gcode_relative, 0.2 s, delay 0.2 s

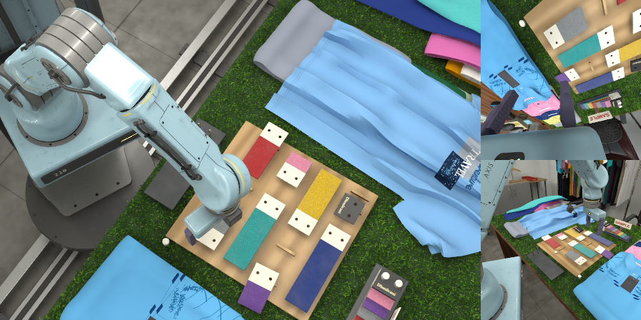R 516 196 983, 0 0 -100, -16 99 0, 72. Base. Camera 849 3 2179, -32 22 -92, 52 85 2

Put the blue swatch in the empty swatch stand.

G91 G1 X17.7 Y32.1 Z-17.4 A-0.1 B0.1 C18.2 S72.0
